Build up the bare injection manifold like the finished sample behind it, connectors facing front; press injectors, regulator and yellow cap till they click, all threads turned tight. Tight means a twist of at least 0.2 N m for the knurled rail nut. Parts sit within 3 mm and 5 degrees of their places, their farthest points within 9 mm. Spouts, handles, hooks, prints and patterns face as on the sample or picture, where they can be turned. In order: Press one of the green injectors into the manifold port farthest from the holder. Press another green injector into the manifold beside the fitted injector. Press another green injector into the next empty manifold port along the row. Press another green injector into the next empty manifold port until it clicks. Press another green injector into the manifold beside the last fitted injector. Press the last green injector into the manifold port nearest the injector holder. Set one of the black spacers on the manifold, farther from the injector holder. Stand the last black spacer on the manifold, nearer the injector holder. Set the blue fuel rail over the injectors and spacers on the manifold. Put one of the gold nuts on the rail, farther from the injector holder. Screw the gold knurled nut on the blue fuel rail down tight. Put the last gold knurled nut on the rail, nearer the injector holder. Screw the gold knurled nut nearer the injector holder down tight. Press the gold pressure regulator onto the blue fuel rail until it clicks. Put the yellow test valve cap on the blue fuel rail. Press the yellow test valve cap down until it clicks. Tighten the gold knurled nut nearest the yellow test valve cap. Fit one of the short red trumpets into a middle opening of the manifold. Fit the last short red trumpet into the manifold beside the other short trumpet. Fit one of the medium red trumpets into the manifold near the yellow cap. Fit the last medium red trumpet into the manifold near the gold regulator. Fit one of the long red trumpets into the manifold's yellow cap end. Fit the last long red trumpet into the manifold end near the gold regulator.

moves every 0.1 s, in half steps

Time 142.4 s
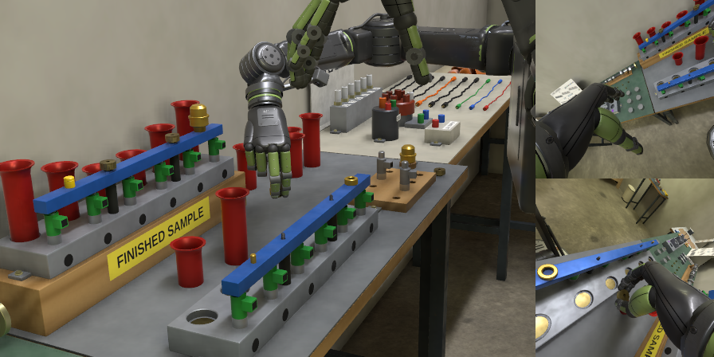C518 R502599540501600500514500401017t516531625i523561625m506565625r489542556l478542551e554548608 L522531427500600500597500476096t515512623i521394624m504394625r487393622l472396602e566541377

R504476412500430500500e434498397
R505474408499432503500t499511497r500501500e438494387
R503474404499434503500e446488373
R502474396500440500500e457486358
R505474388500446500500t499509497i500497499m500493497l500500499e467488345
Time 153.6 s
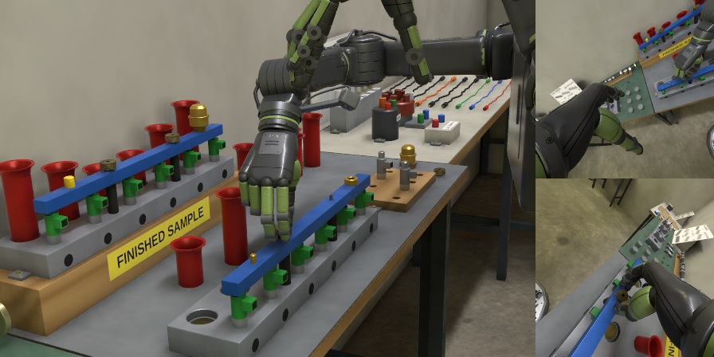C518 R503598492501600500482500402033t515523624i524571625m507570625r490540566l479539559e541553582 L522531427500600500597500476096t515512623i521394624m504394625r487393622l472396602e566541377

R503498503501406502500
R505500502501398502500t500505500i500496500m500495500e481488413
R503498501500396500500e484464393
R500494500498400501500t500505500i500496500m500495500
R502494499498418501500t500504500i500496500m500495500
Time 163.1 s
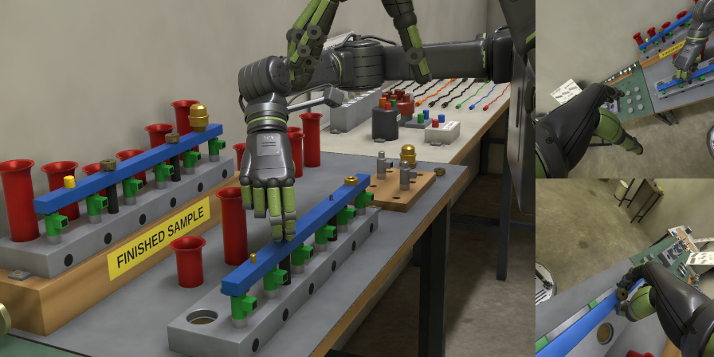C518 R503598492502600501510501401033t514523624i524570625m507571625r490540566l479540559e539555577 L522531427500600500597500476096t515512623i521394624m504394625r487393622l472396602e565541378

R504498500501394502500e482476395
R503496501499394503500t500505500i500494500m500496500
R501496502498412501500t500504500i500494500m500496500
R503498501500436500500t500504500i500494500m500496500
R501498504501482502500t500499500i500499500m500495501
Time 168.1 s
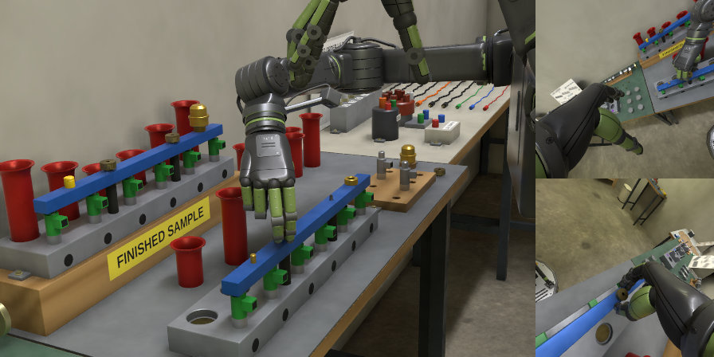C518 R503598492502600501514501401032t515523624i524571626m507570625r490540566l479539559e539555576 L522531427500600500597500476096t515512623i521394624m504394625r487393622l472396602e565541378

R503498501498396501500e484476393
R503500501501398502500t500505500i500494500m500494500
R502496499501416502500t500505500i500494500m500494500
R503496501501442502500t500502500i500499500m500494500
R501498504501488502500i500498499m500499499
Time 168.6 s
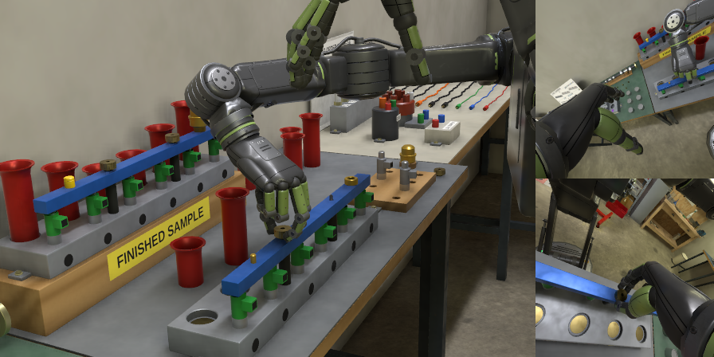C518 R502598492501600500581499441021t515527625i524564626m507562626r490540566l479539559e538551549 L522531427500600500597500476096t515512623i521394624m504394625r487393622l472396602e565541378

R502498506501534502500t500511497i499494498m499497498r500500498l500500499e496502551
R503498507500572500500t501520494i498490497m499493497r500500497l500500497
R502498506500594500500t503524492i498487496m499490496l501500497
R503498503500604500500t505522492r500500497
R505498502500604500500t506521493r500500497l501501498
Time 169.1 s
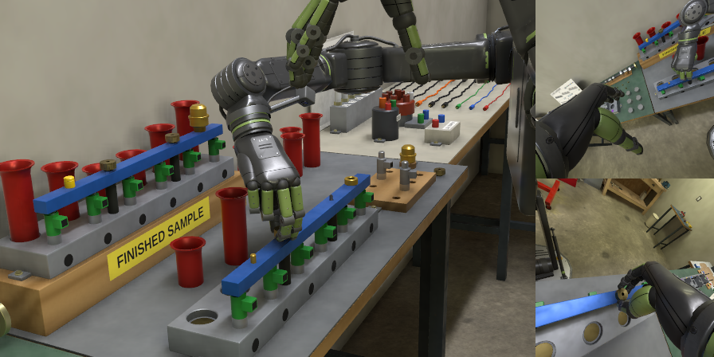C518 R502598492501600501531501405017t512531624i524563626m506562625r490540563l479539556e538553572 L522531427500600500597500476096t515512623i521394624m504394625r487393622l472396602e565541378

R505496502498596501500r500500497l500500498e515464571
R504496500498586501500t507521493r500500497l500500498
R504496500498580501500r500500497l500500498
R506498500498576501500
R506498500500574500500i497486496r499501498l500501498e504462499
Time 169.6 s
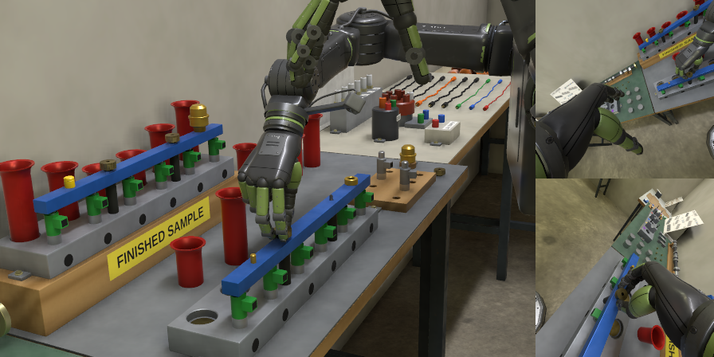C518 R503599492501600500454501411017t514531624i524563626m506561625r491540559l479540553e542541584 L522531427500600500597500476096t515512623i521394624m504394625r487393622l472396602e566541378

R508498499500576500500e496506489
R508500499501586502500e488542475
R506500498501598502500i498486495r500501499l500501499e484534453
R506500498500606500500
R504498499500608500500
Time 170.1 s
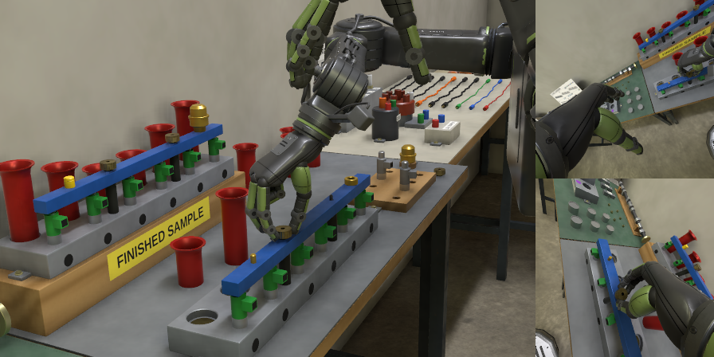C518 R503598493501600500404501473017t514531624i524563626m505561625r490541557l478542551e539544576 L522531427500600500597500476096t515512623i521394624m504394625r487393622l472396602e565541378

R503498497501610502500t506521492i497486495r500502499
R503498497501610502500e491500396
R501498497501610502500e499496393
R501498497503608501500
R501498497503590501500
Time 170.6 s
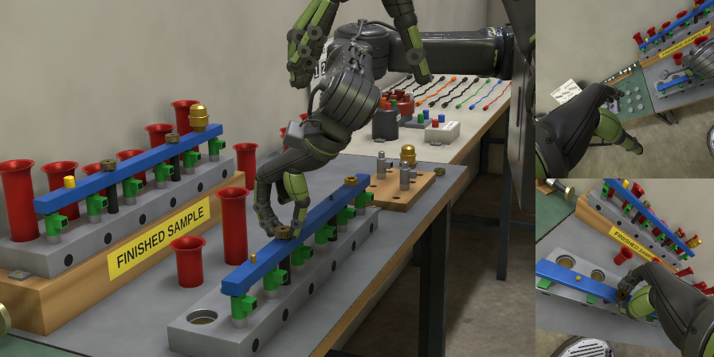C518 R503598492500600500425500566017t514530624i523563625m505560625r490543556l478542551e538545551 L523531427500600500597500476096t515512623i521394624m504394625r487393622l472396602e566541378

R501498497501564502500t506518495i498489497m500494498e509508436
R500498500499516503500t502507499i499496499m500498499
R500496500498470501500t500499500i500501500m500501500
R500498500498432501500t500497500i500502500m500502500
R500498500498406501500t500495500i500504500m500504500
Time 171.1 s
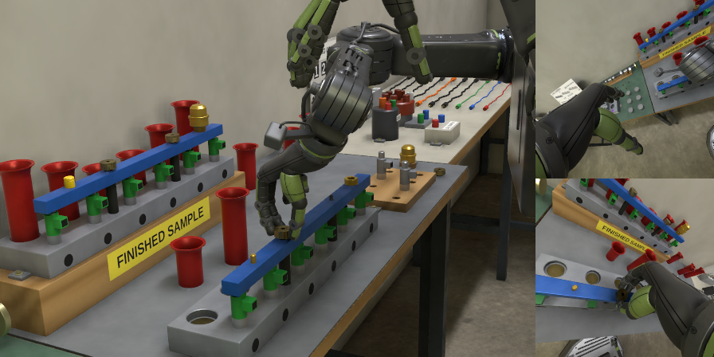C518 R503598492500600500426500568021t514528624i523565626m505563625r490543556l478542551e538545550 L523531427500600500597500476096t515512623i521394624m504394625r487393622l472396602e565541378

R502498499500392500500t500494500i500506500m501508500r500499502l500500502
R503498503500390500500t501496500m501508500r500498506l500499503e501514596
R503498503498392501500t501499500i500502500m501504500r500499504l501498506
R503498503498392501500l500499504
R503498503498396501500r500498504l500500503e516508573
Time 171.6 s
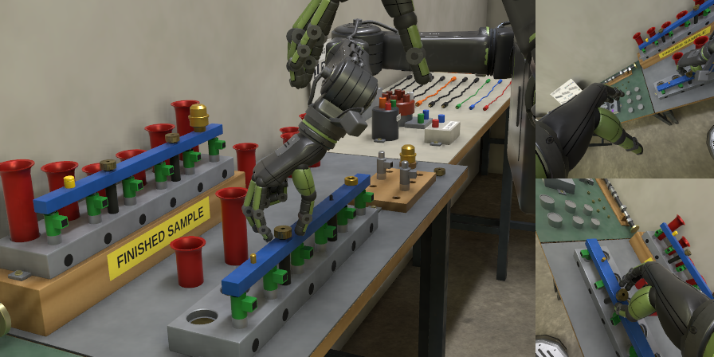C518 R503599492501600500403501475033t515523624i523571626m506571625r490541561l478540556e539547575 L522531427500600500597500476096t515512623i521394624m504394625r487393622l472396602e566541378

R503496501498402501500l500500502
R501496502498408501500
R501496502497414499500r500500502
R501498502499420498500l501499501
R501498502500420500500r500501501
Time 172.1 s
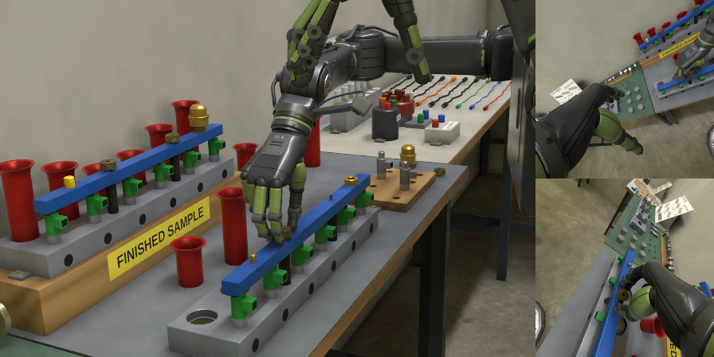C518 R503598492502600500453501412032t515523624i523571626m506571625r490539565l478540559e541551585 L522531427500600500597500476096t515512623i521394624m504394625r487393622l472396602e565541378

R501498502498416501500
R501498502498412501500
R503498501500406500500e486516432
R504498500500398500500t500505500i500493499m500495500e483482412
R502498499499396503500e484464394
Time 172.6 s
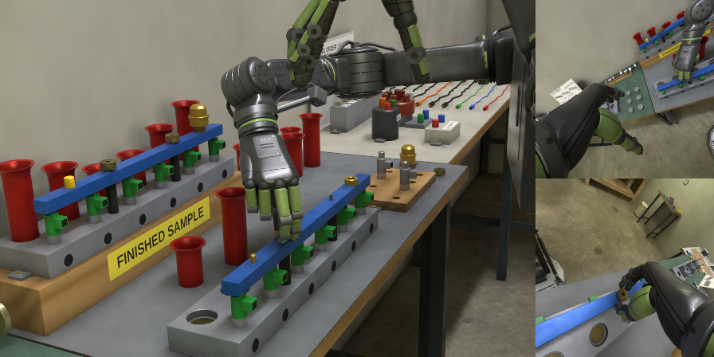C518 R503598492502600501535500406029t515525624i523569626m506569625r490540566l479539559e538555571 L522531427500600500597500476096t515512623i521394624m504394625r487393622l472396602e566541378

R500498500499400503500t500504500i500494500m500495500
R501494502498418501500t500504500i500496500m500495500
R503496503500442500500t500499500i500501500m500495500
R501498504501470502500m500495500
Rt500506499i500496499m500498499
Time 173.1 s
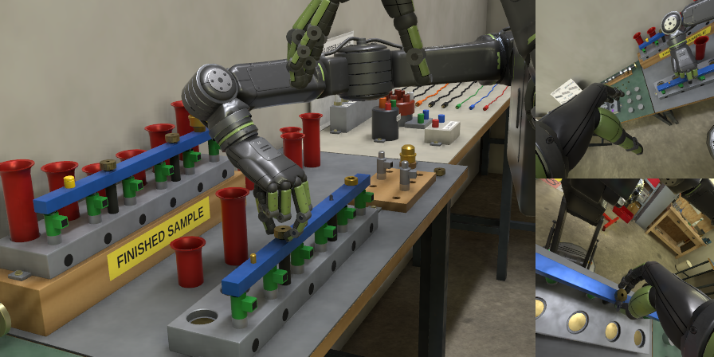C518 R502598492501600500584499446022t515527625i524565625m506562626r490540566l479539559e538551546 L522531427500600500597500476096t515512623i521394624m504394625r487393622l472396602e565541378

R502498506t501513497i499492498m500496497r500500498l500500498
Rr500500497
Rt501512496i499493498m500494497r500500497l501500497
R503498503500504500500t502515496i499491498m499492497r500500497
R504498505500524500500t502517495i499490497m499491497r500500497l501501498
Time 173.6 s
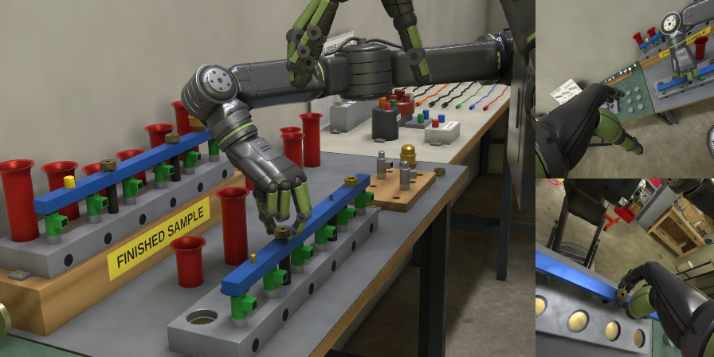C518 R502598492501600501584500445018t515530624i524563625m506562625r490540562l479539556e538551547 L522531427500600500597500476096t515512623i521394624m504394625r487393622l472396602e565541378

R504498505501550502500t502518495i498490497r500500497l500500498e491506576
R502498506501578502500t503519494i498490497m500491496r500500497l500500498
R504498505500598500500t504521493i498489496m500489495l500500498e503500617
R503498503498606501500i498488496r500501498l500501498
R503498503498604501500l500501498e518470594
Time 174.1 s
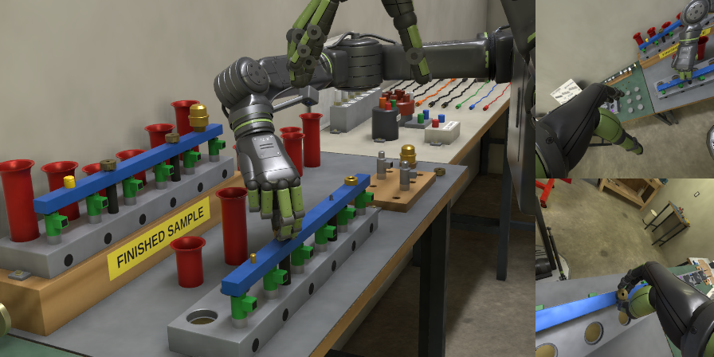C518 R503598492501600502528501404017t514530624i524563625m506562625r491540558l479540553e538552573 L522531427500600500597500476096t515512623i521394624m504394625r487393622l472396602e565541378

R505498502498594501500r499501498e518444568
R505498502498582501500
R505498502498576501500
R504498500498572501500r500502499l500501499
R504498500499570498500
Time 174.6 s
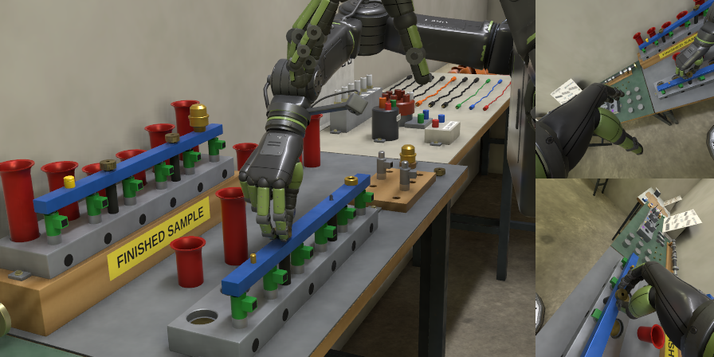C518 R503599492501600500453501412017t514530624i524563625m506562625r490541556l478541551e542536583 L522531427500600500597500476096t515512623i521394624m504394625r487393622l472396602e565541378

R505498502499570498500e499474481
R505500502500578500500e489524483
R504500500500588500500e483544472
R504500500500598500500
R504500500503606501500e481516419
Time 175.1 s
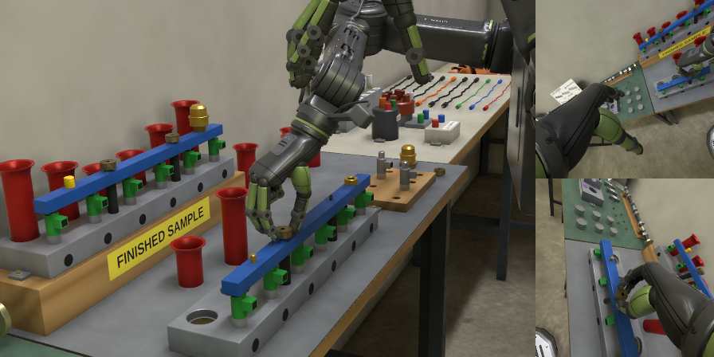C518 R503599492502600499409501459017t514530624i524563625m506562625r490543556l478542551e540537577 L522531427500600500597500476096t515512623i521394624m504394625r487393622l472396602e565541378

R504500499503610501500t504521493m500490496
R502500499502610499500
R502500499502610499500e496508392
R502500499503608501500
R502498499503596501500
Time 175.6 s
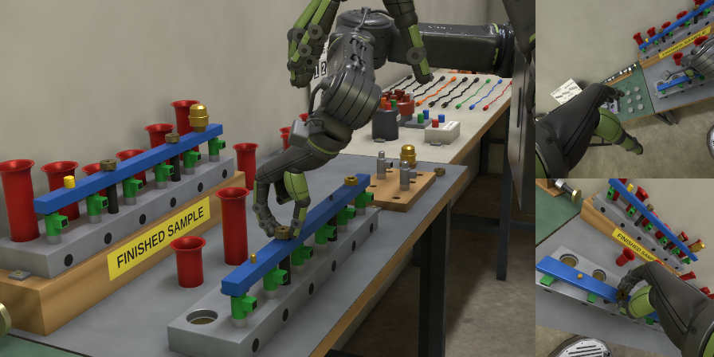C518 R503598492500600500422500562017t514530624i524562625m507562625r490543556l478542551e538540552 L523531427500600500597500476096t515512623i521394624m504394625r487393622l472396602e565541378

R503498501500574500500t505521493m499491497
R503500501500532500500t503510497i499495498m500495498
R503500501500484500500t500499500i500501500m500500499
R501500502500440500500t500497500i500502500m500502500e495480543
R503500501499410498500t500496500i500504500m500504500e493496574
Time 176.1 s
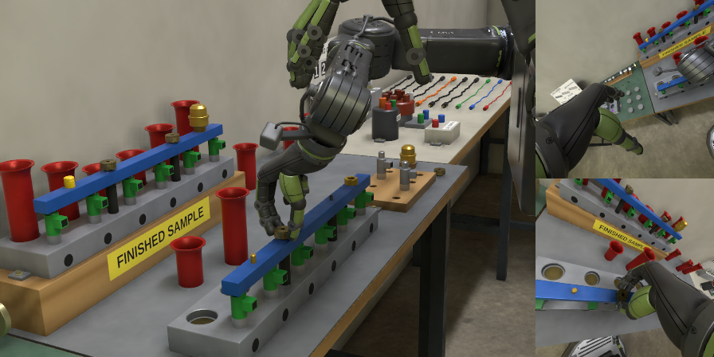C518 R503599492500600500436500577020t514528624i524563625m506563625r490543556l478542551e538541549 L523531427500600500597500476096t515512623i521394624m504394625r487393622l472396602e565541378

R505498502499394498500t500495500i500506500m500507500r500499502l500499502e493520591
R503498503500392500500m500506500r500499504l500499503e499528601
R503498503500392500500t501498500r500497505l501498506
R504498500500392500500r500499506l500499504
R504498500497394499500l500500502
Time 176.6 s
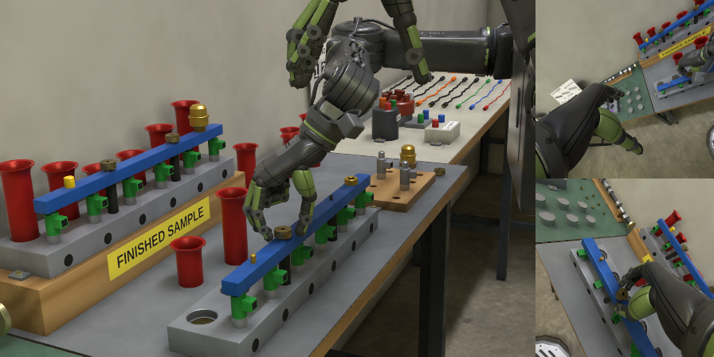C518 R503599492501600501402501481032t515523624i524570625m506571625r490540562l478539556e539546574 L522531427500600500597500476096t515512623i521394624m504394625r487393622l472396602e565541378

R503498501497398499500i499501500r500501503l500500502e516512569
R501498502497404499500r500500502e513484544 Le498502501
R499496503498412501500r500500502e510474524
R501496502497420499500l501500502
R500494500497424499500
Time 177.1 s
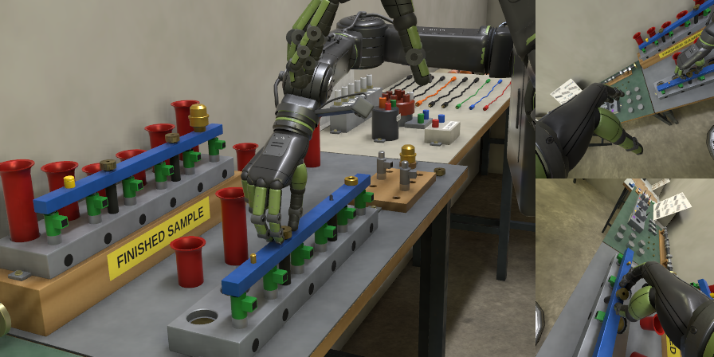C518 R503599492501600501451501413033t515523624i523570625m506571625r490541566l478539559e542545585 L522531427500600500597500476096t515512623i521394624m504394625r487393622l472396602e565541378

R501498502498422501500
R501500502500418500500
R501498502500410500500
R503498501500400500500t500503500i500497500m500497500e482514417
R503498501498394501500t500505500i500496500m500495500
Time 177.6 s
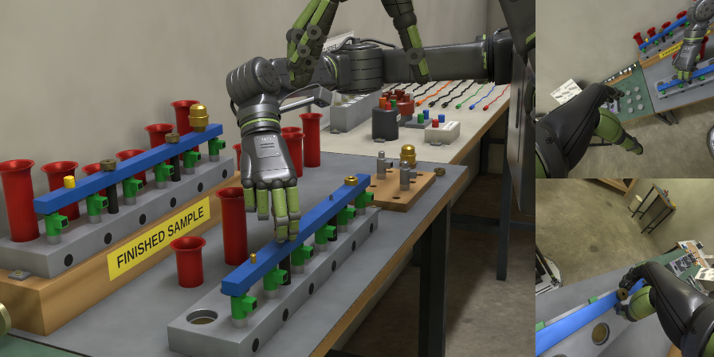C518 R503599493502600501527500404031t515523624i523570625m506570625r490541566l479539560e539555573 L522531427500600500597500476096t515512623i521394624m504394625r487393622l472396602e565541378

R502496499499394503500i500496500
R504500500500408500500t500504500i500496500m500495500e498474374
R503498501501434502500t500504500i500496500m500495500
R500496504501480502500t500499500i500496500m500495500
R501498504501526502500t500501500i501500500m500499500
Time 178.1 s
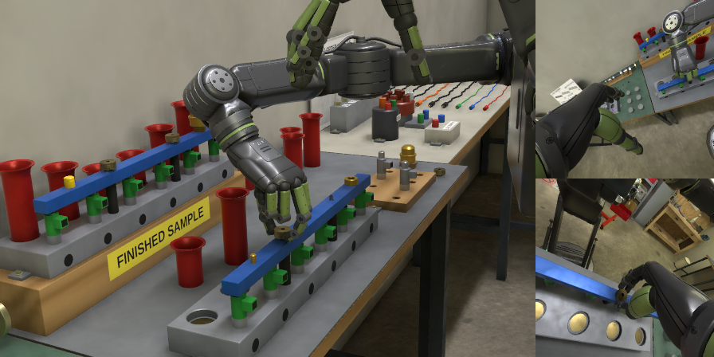C518 R502598492501600501581499441022t515527625i523564625m506563626r490541566l479539560e538551549 L523531427500600500597500476096t515512623i521394624m504394625r487393622l472396602e565541378

R502498506501566502500t500509498i500498499m500498499r500500499l500500499e496504594
R503498507501592502500t501518495i499494498m499494497r500500497l500500497
R504498505500602500500t503523492i498489497m499489495
R503498501500602500500t504520493r500500497l501500497
R504496500498598501500i498488496m500487494r500500497e517462577
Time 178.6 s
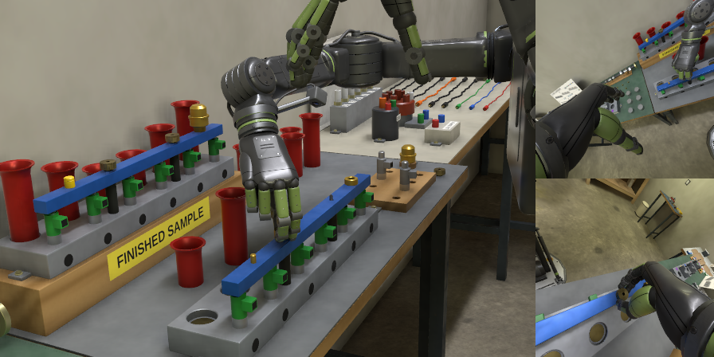C518 R503599492501600502517501402017t515531624i524564625m506564625r490540563l479539556e539551576 L522531427500600500597500476096t515512623i521394624m504394625r487393622l472396602e565541378

R504496500498588501500m500487495r500500497l501501498
R504498500498578501500t502518494i498490497m500489496r500500497l500500498
R503498501498574501500t503520493i498489496m499488495r500500497l500500498
R503496503498572501500i498490497l500500498
R505498502500572500500t503514496i499493498m500492497r500501498l500501498e502468488
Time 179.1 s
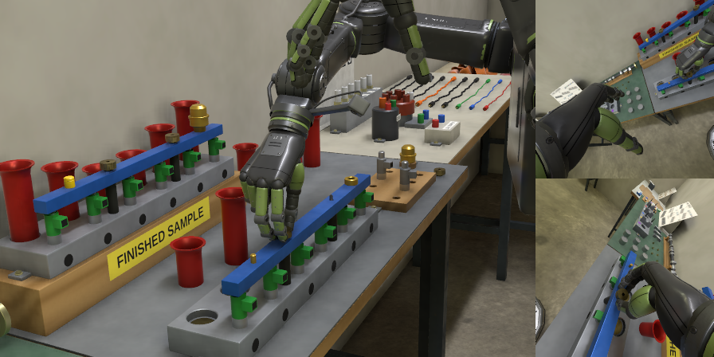C518 R503599492501600500447501415017t515531624i524563625m505563625r491540558l479540553e542535583 L523531427500600500597500476096t515512623i521394624m504394625r487393622l472396602e565541378

R504500500500574500500t503516495i499491497m500491496e493510483
R503500503500586500500t502518494i498490497m500490496r499501498l500501499e485544472
R503500503500600500500t503521493i498489496m500489495r499501499
R503500501502610499500l500501499e480518422
R503500501503612501500t502516495i499491497m500491496e481536407
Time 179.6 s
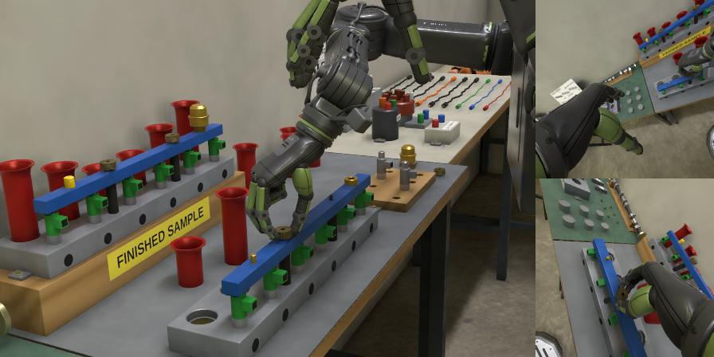C518 R503599492501600500402501482017t516531624i524563625m506562625r490542557l478541551e539540573 L523531427500600500597500476096t515512623i521394624m504394625r487393622l472396602e565541378

R503500501501594502500t500507498i499497499m500497499e486544422
R503500503500570500500t500499500i500502500m499501500l500499501
R503500503500538500500t501498500i500504500m499503500
R503498503500514500500t501496500i500505500m500505500
Rt501495500i500506500m500506500r500499504l500500502
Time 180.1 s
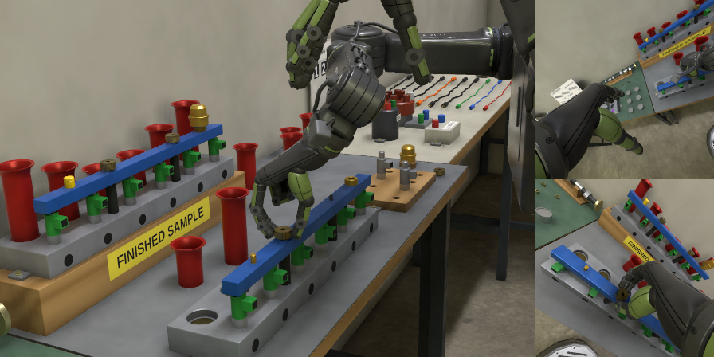C518 R503599492500600500406500535024t515527624i524567625m506566625r490542557l478541552e537546561 L522531427500600500597500476096t515512623i521394624m504394625r487393622l472396602e565541378

R503498501t500495500i500503500m501504500l501498503
Rt500498500r501497504l501499505
Rr500499505
R502496499500490500500l500500503
R502494499500468500500r500501503
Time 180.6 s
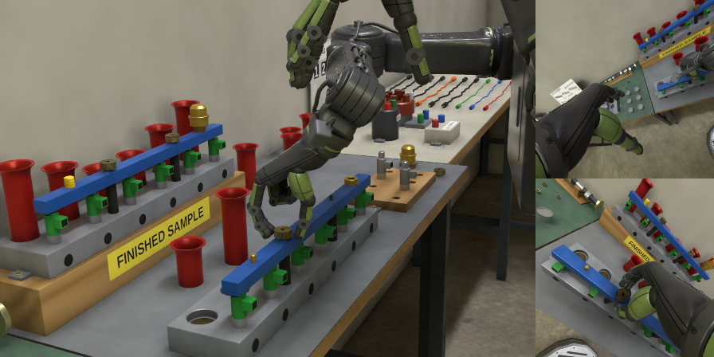C518 R503599492500600500405500533032t515523624i524570625m506570625r490540564l478540557e537546561 L522531427500600500597500476096t515512623i521394624m504394625r487393622l472396602e565541378

R502494499500440500500l500500502
R503496501498412501500r500500502e508500576
R503498503498394501500r500500501l501500501
R504498505500390500500e517508581
R503498503500396500500e516486556 Le500504500
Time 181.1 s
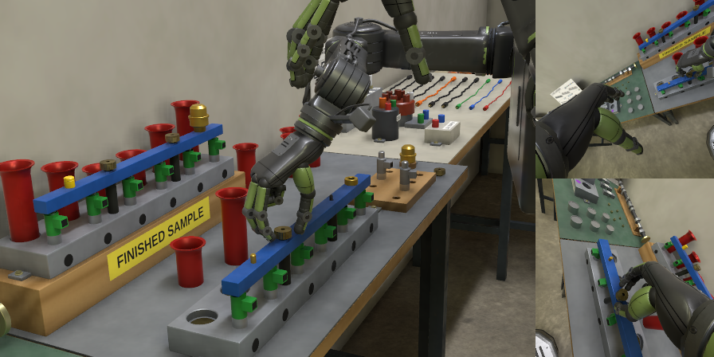C518 R503598492501600500407501464032t515523624i524570625m507570625r490540566l479540559e540546579 L523531427500600500597500476096t515512623i521394624m504394625r487393622l472396602e566541378

R500496500498410501500e512464532
R500496500497420499500e507486519
R500492500497424499500
R501500504498424501500
R501500504498422501500
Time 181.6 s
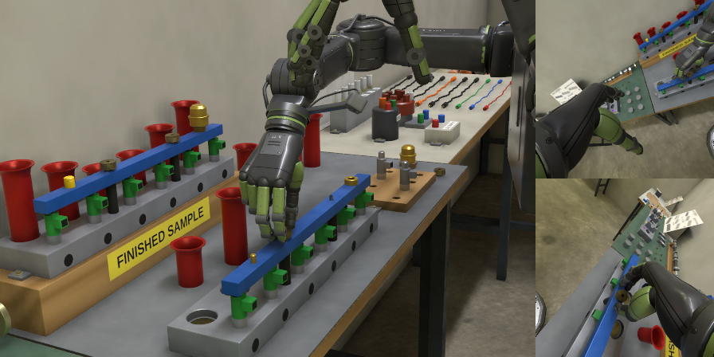C518 R503598492501600501466501406032t515523624i524570625m507570625r490540566l479540559e541547584 L523531427500600500597500476096t515512623i521394624m504394625r487393622l472396602e565541378

R501498502500416500500
R503498501500410500500
R504498500501402502500t500504500i500497500m500495500e482516415
R503498501499396503500
R503498501498396501500i500497500m500495500e490478377
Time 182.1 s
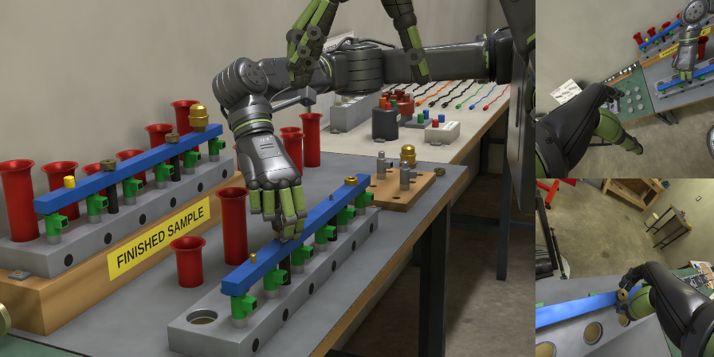C518 R503598492501600501549500413026t516526624i524568625m506566625r490540566l479539559e538554567 L522531427500600500597500476096t515512623i521394624m504394625r487393622l472396602e565541378

R503500501500412500500t499503500i500497500m500495500
R501496502501436502500t499503500i500497500m500495500
R501498504501466502500t500499500i500497500m500495500
R502498506503488501500i500497501m500501500
Ri500496500
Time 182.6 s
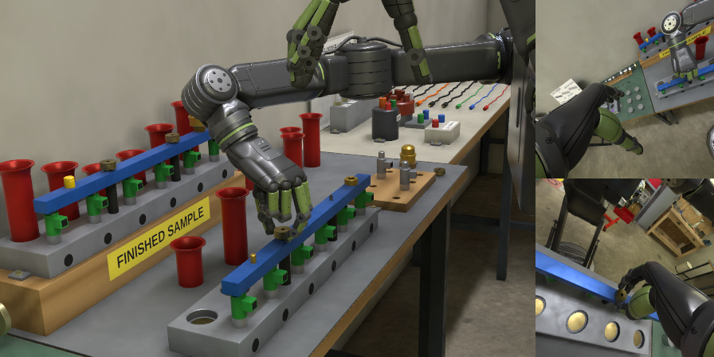C518 R502598492501600500584499446022t515526624i524564625m506562626r490540566l479539559e538551546 L523531427500600500597500476096t515512623i521394624m504394625r487393622l472396602e565541378

R502498506501500502500i500497500
R501498504501500502500t500509499i499496499m500493498r500500499
R501498504501502502500t501517495i498492497m499489496r500500497l500500497
R501500504500514500500t502526491i498487495m499485494
R502500506500528500500t503527490i498486495m499484493r500500497
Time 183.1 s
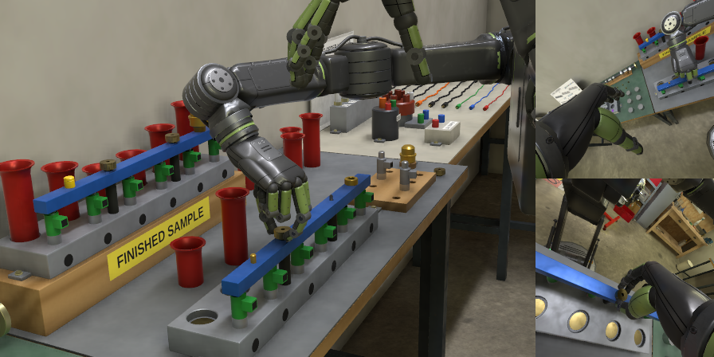C518 R502598492500600501584500445018t515529624i524563625m506562626r490540564l479540558e538551548 L523531427500600500597500476096t515512623i521394624m504394625r487393622l472396602e565541378

R503500503500546500500t503527490i497485495m499484493r500500497l501500498e493502565
R503498503500560500500r500500497l501501498
R503498503500566500500r500500497l500501498
R503500503500568500500r500500497l500500498
R503498503500568500500
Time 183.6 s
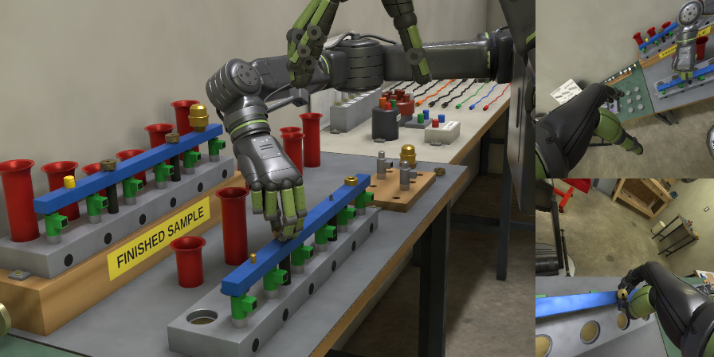C518 R503598492501600501543501410017t514530624i523562625m504561625r490540559l479540554e538552568 L522531427500600500597500476096t515512623i521394624m504394625r487393622l472396602e565541378

R503498503498566501500r500501498l500501498e511482567
R503500503499566503500
R503498503500568500500
R503498501500568500500m501484493r499501499l500501499
R501500502500568500500
